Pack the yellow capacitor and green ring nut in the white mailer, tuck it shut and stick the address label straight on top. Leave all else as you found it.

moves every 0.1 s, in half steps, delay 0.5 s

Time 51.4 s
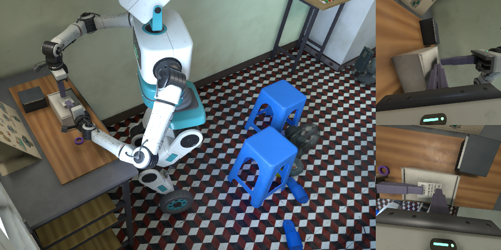C547 R374778551500600500443500582000e398718622 L381777541444518581489402514000e482753447

hold
L498502500
L498502500
L504500493
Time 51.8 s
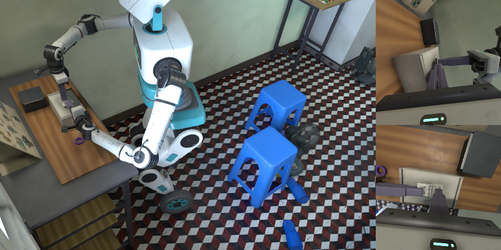C547 R374781551500600500443500582000e398719622 L381777542444518581490402514000e482753447

L510498484
L516496473
L523494464500500500538
L531482454
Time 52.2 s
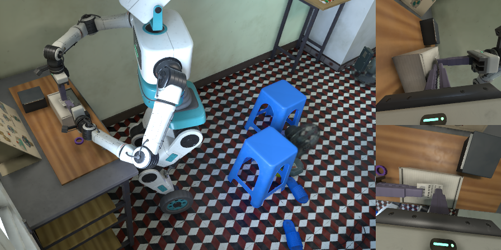C547 R374781551499600500443500582000e398719623 L381777542444518581490402514006e482754447

R500512502 L538472441500500500500
R500500502 L544466434
R503488497 L546464435
R515482479 L543464438
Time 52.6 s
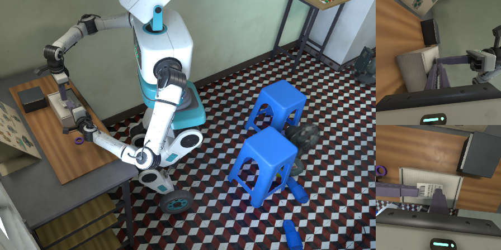C547 R374781551499600500443500582000e398719623 L384776537444518581490402514006e487752444

R525488461 L540468443
R519514471 L528478459
R506532491 L516486475
R502524500 L507492489
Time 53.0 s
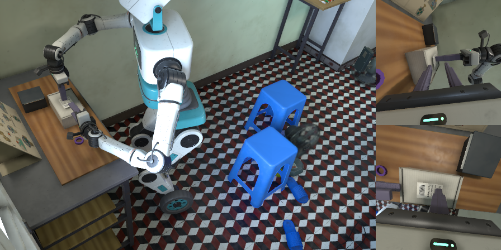C547 R374781551500600500443500582000e398719622 L393770524443518580489402515044e499744435

R500514500
R500502500
R503490497
R515486479
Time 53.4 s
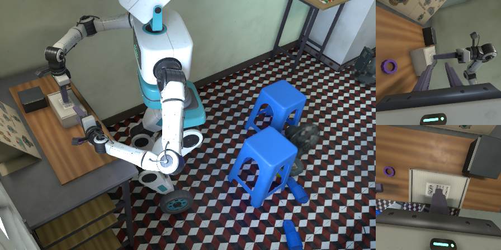C547 R378781546500600500443500582000e398720618 L401764514444518581490402515044e507738431

R527490461
R521512472
R506528491
R500522500
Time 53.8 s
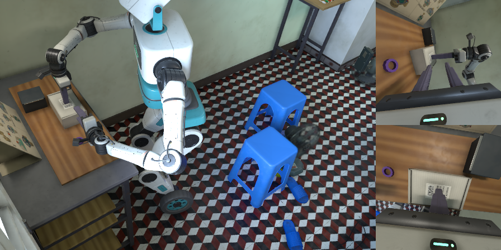C547 R378781546500600500443500582000e398719618 L401764513444518581490402515044e508737431

R500516500 L500502500
hold
hold
hold
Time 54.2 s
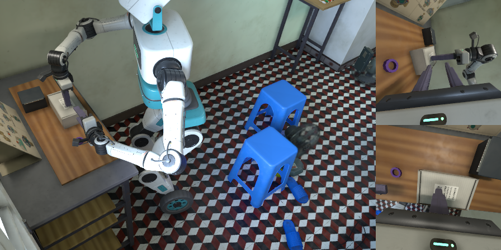C547 R382781540500600500443500582000e398720613 L401764513444518581490402514044e508737431

hold
hold
L497502497
hold
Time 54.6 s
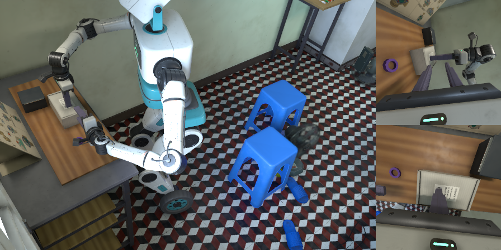C547 R382781540499600500443500582000e398720613 L402764513444518581490402514044e508737431

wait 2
R500498500
R500480502500500498540
R500460510500500500540
R501446521500500500540
R499432531500500500540
R500426535500500500540e491444531
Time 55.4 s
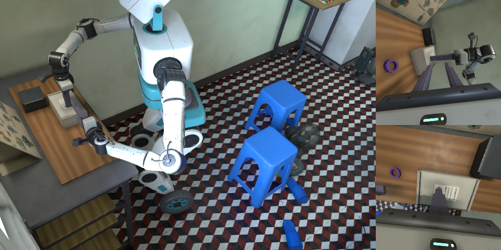C547 R382781540499600500443500582000e398720613 L401764513444518581490402515044e508738431

R500438529500500500540e492444525
R500460518500500498532e496462516
R500484508e499482506
Re500492502
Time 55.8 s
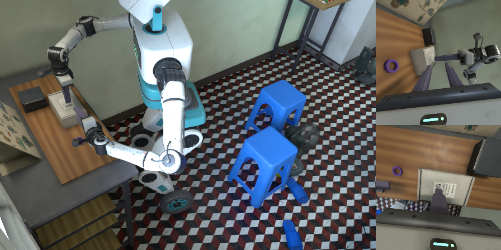C547 R382772543500600500443500582006e397715617 L401764513444518581490402514044e508738431

hold
hold
hold
hold
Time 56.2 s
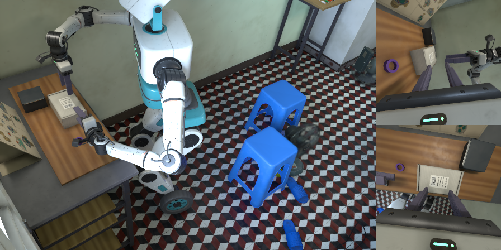C547 R382760548500600500443500582070e396706621 L401764513444518581490402514044e508737431

hold
hold
hold
hold
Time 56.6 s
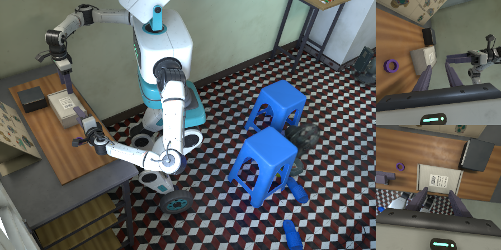C547 R382760548500600500443500582070e396706621 L401764513444518581490402514044e508737431

hold
hold
hold
hold
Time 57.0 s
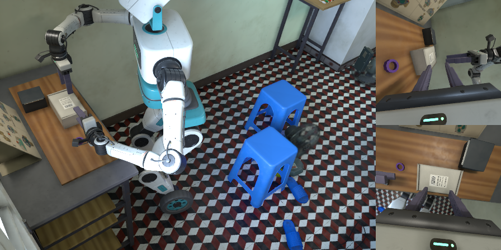C547 R382760548500600500443500582070e396706621 L401764513444518581490402514044e508737431

hold
hold
hold
hold
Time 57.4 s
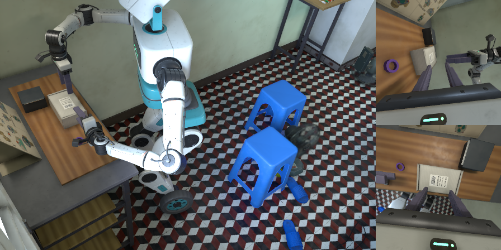C547 R382760548500600500443500582070e396706621 L401764513444518581490402514044e508737431

done
